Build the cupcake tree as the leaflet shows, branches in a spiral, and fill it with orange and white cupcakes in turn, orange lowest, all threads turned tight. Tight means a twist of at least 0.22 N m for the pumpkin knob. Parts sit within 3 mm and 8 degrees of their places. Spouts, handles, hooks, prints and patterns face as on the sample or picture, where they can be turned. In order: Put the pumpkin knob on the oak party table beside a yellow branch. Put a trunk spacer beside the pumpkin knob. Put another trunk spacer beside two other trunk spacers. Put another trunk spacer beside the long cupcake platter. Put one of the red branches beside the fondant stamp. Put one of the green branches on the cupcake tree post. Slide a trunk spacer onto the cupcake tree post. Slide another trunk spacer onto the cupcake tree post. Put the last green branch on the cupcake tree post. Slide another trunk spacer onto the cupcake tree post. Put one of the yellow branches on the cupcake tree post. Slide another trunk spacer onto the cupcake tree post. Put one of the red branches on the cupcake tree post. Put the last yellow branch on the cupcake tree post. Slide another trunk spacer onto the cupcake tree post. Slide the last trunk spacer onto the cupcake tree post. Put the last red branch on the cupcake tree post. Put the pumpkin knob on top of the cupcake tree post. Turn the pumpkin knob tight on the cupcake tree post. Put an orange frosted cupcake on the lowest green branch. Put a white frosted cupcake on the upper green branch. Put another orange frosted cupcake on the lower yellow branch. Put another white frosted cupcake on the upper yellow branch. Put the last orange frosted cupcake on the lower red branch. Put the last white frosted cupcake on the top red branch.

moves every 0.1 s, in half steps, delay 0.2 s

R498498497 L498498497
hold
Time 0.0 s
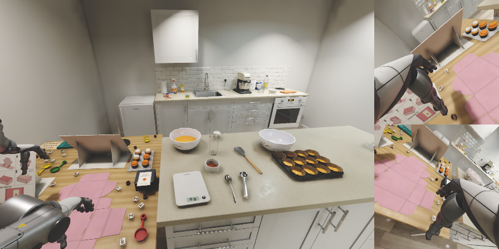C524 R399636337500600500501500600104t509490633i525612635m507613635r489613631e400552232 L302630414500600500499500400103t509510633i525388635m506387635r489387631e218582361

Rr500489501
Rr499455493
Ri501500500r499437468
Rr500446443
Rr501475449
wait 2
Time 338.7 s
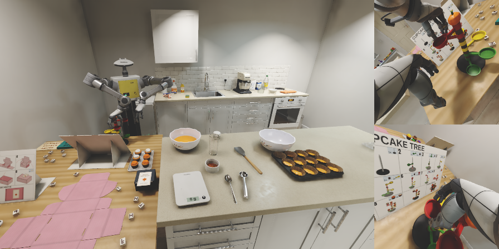C524 R348640554500600500412500452054t513516634i526586635m507586635r489545565e296549594 L383643599500600499523501597076t511495634i526403635m507402635r489456571e448571688

R484442415r500499504 L410576482500484500500e432574439
R482468412r500499505 L416578459500484500500
R486482426498500501500r500500504 L427566442500486500500
R491494460m500501501r500500503 L442556447500490500500
R499496491 L458542456497492499500
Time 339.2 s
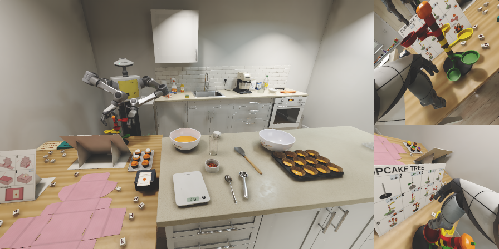C524 R345626537501600501412501452060t512512634i526589635m507589635r490543568e295547595 L360663599500600500507500600077t511496634i526403636m507402635r489456571e433591675

L479522478
hold
hold
L501498502
hold
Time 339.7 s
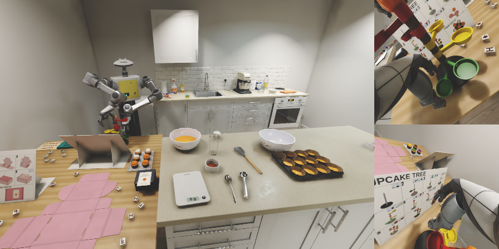C524 R344625532500600500412500452061t512512634i526589635m507590636r489543571e296548594 L350673590500600500501500600077t511496634i526403636m507402635r489456571e420600669

hold
L501506502t500497500i500503500m500504500e496498498
L502514503t501494500i500507500m500507500
L500518504t502491500i500510500m500510500
L499518503t502489500i500511500m500511500
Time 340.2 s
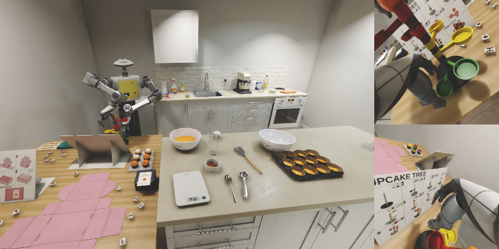C524 R344625531500600500412500452061t512512634i526589635m507590636r489543571e296548594 L350673590500600500501500600076t511495634i526403635m507403635r489456571e419600668

L501518502i500505500m500505500
L501518502t501497500i500504500m500504500
L499516503t500501500i500501500m501500500
L500516504t500497500i500504500m500503500r500500499
L500510504t500494499i500504499m500504499r500500497
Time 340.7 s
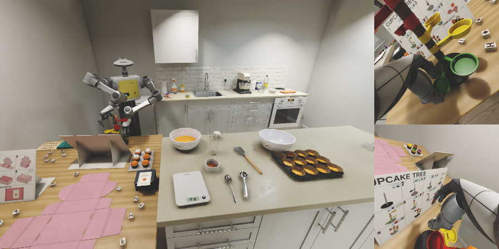C524 R344625532500600500412500452061t512512634i526589635m507590636r489543571e296548594 L350679590500600500501500600052t513483634i526415636m506415635r489456571e418604669

Lt501492499
Lt501491499i499505499r500500497
L499504503500498500500t501490499i499506500m500504500r500500497
Lt501488499r500500497
L499504506
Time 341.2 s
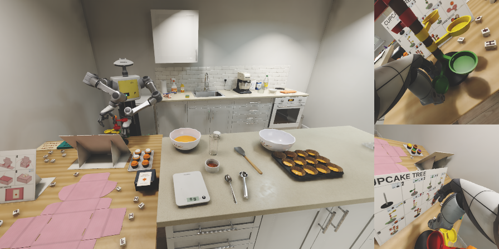C524 R344625532500600500412500452061t512512634i526589635m507590636r489543571e296548594 L350681590500600500501500600053t513485634i526416635m507416635r489456567e418605669

Lt501487499m500505499r500499497
L498504504501498502500t501488499
hold
Lt501488499i499506499r500499497
R500498507t500499500i500502500m500501500
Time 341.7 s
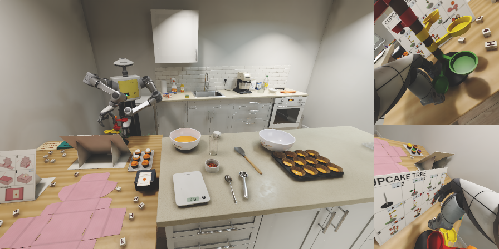C524 R344625532500600500412500452061t512512634i526589635m507590636r489543571e296548594 L350681590500600500500500600052t513485634i526416636m507416635r489455563e418606669

R504502528t499495500i500506500m500505500e505492504
R510508556t499492500i500508500m500508500
R514514577500498500500
R515522586
R511524573
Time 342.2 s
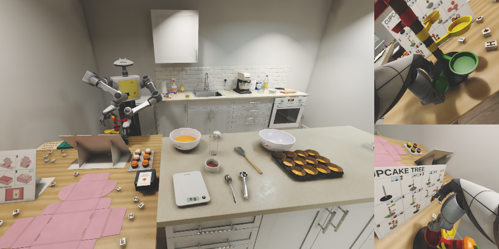C524 R345627540500600500412500452073t511506634i526596635m507596636r489543571e295546595 L350681590500600500500500600052t513485634i526416635m507416635r489454560e418605669

R510522556
R505514530
R502504511
hold
R499496503500498500500
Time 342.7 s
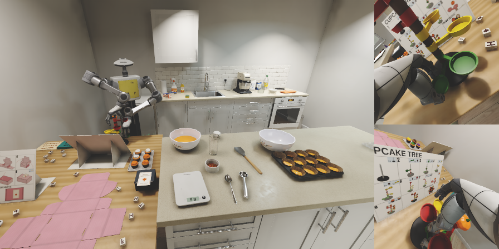C524 R348633554500600500413500451077t511504634i526597635m507598636r489543571e294545595 L350681590500600500500500600052t513485634i526416635m507416635r489454560e417606669

hold
hold
R501506502t500501500i500498500m500498500
R501516502t501504500i500495500m500495500
R499520503t501507500i500492500m500492500
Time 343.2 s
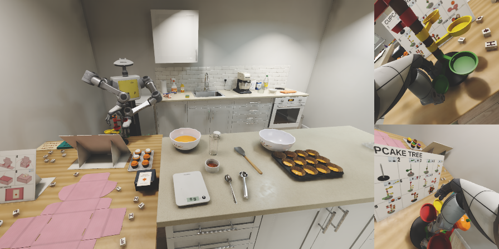C524 R348633554500600500413500451077t511504634i526597635m507598636r489543571e294545595 L350681590500600500500500600052t513485634i526416635m507416635r489454560e417606669

R500518504t502510500i500490500m500490500
R500518504t502510500i500495500m500495500
R499516503t501503500i500495500m500495500
R499516503t500503500i500497500m500496500e514510500
R499516503t500501500i500499500m500498499
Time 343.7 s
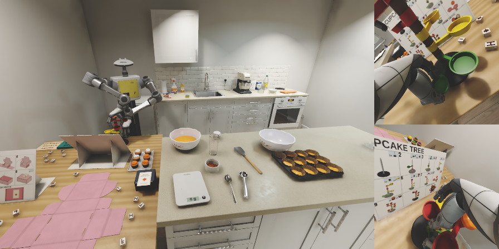C524 R348638554500600500413500451056t513515634i526587635m507588636r489543571e295548594 L350681590500600500500500600052t513485634i526416635m507416635r489454560e417606669

Rt500506500i499497500m500497499r500500499
R499502503t500508499i499496499m500497499r500500497
R498502501500504500500t500509499i499495499m500496499
R496502500500506500500t500510499i500494500m500495500r500500497
R496500500500506500500t500511499r500500497
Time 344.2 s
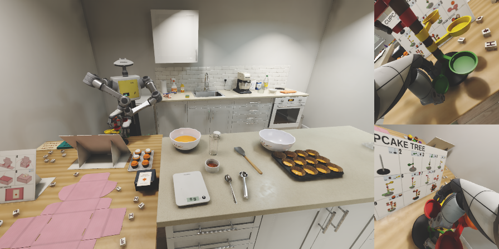C524 R348641554500600500413500451052t513516634i526585635m507585635r490544569e296549594 L350681590500600500499500600052t513485634i526416635m507416635r489454560e417606669

R494500499501508502500t501512499i499494500r500500497
Rt501512499m499495499r500500497
R498502501500502500500t500507499i499497499m500498499r500501497
Rt500507499
Rt500507499
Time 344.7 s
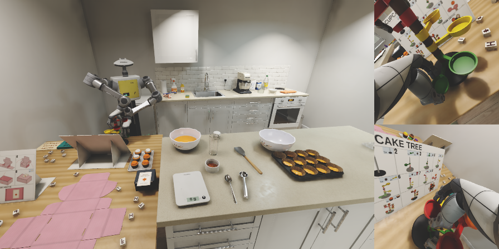C524 R347641553500600500411500455051t513516634i526584636m507584635r490544565e297549594 L350681590500600500499500600052t513485634i526416635m507416635r489454560e417606669

Rt500506500i500498500r500501499 Lt501491500i499504500m500503500r500499500
Rt500502500i500499500m500499500r499500500 Lt500497500i500502500m500501500
Rt500499500i500500501m500501500r500499501 Lt500501500i500499500m500499500r500501500
Ri500501500r500499501 Lr500501500
Rm500501500 Lt500501500i500499500m500499500
Rt500499500i500502499m500501500 Li500499500m500499500
Rt500498500i500503500m500503500 Lt500503500i500497500m500497500
